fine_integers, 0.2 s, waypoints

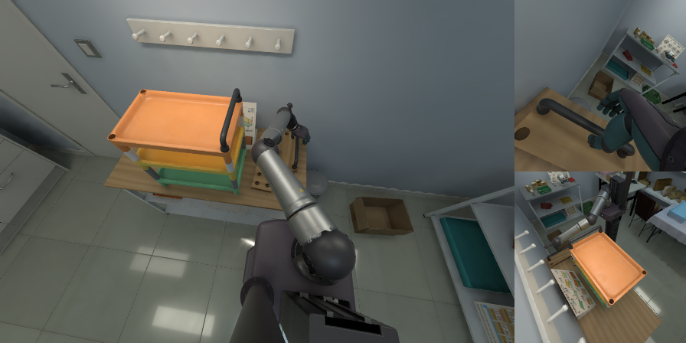R 720 9 138, 12 0 -99, 0 -100 0, 50, tips 15 14 124, 21 79 125, 4 79 125, -13 80 121, -27 82 109. Base. Camera 9 164 958, 48 7 -88, 14 -99 0
71953,923,13843,-31349,62,-1838,5025,1482,1388,12432,2095,7948,12529,396,7879,12474,-1300,8004,12147,-2722,8186,10910,0,0,0

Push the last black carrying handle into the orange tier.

72007,883,13651,-31344,65,-1867,5055,1488,1398,12434,2089,7976,12523,399,7885,12470,-1297,8023,12149,-2725,8203,10908,-3,5,-1
